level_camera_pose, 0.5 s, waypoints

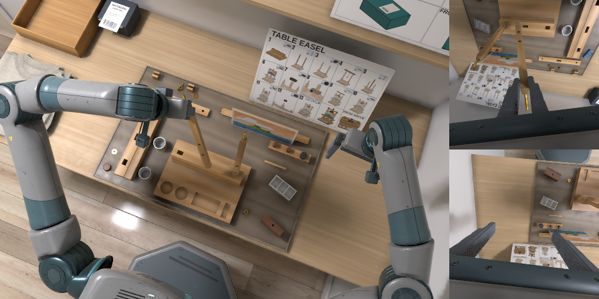R 344 1089 277, 0 100 0, -90 0 43, 128. L -103 1049 414, 32 90 29, -94 27 21, 19. Camera 1455, 0 96 28, 100 0 0
R586772319500600500410500543128 L474762354532590529406527521019

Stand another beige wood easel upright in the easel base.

L467771358517589543407500537000
